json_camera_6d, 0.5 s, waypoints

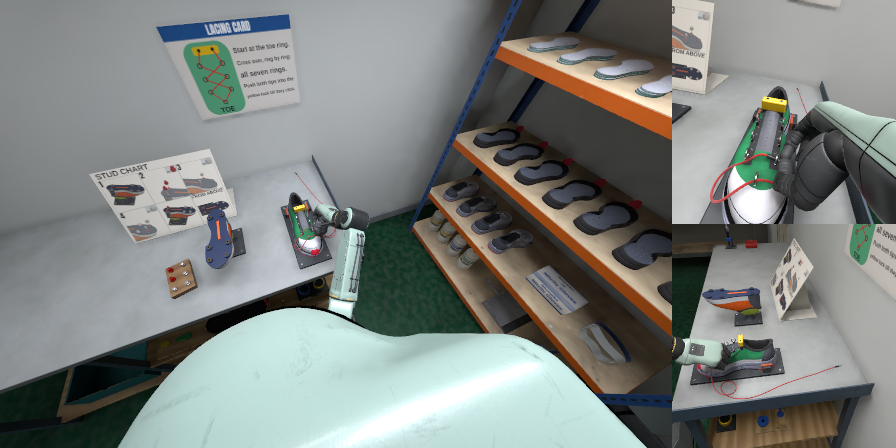R -85 19 897, -44 57 69, -19 -81 55, 0, tips 22 47 129, 25 64 131, 8 52 90, -13 48 80. Base. Camera 822, 0 -59 -81
{"arm": {"position": [-0.085, 0.019, 0.897], "rotation": [-0.878, -0.115, -0.465, -0.187, -0.811, 0.554], "gripper": 0.000, "thumb": [0.022, 0.047, 0.129], "index": [0.025, 0.064, 0.131], "middle": [0.008, 0.052, 0.090], "ring": [-0.013, 0.048, 0.080]}, "base": [0.000, 0.000, 0.000]}

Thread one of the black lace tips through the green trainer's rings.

{"arm": {"position": [-0.085, 0.018, 0.896], "rotation": [-0.884, -0.100, -0.457, -0.196, -0.808, 0.556], "gripper": 0.000, "thumb": [0.025, 0.067, 0.115], "index": [0.029, 0.043, 0.117], "middle": [0.008, 0.052, 0.084], "ring": [-0.013, 0.048, 0.074]}, "base": [0.000, 0.000, 0.000]}
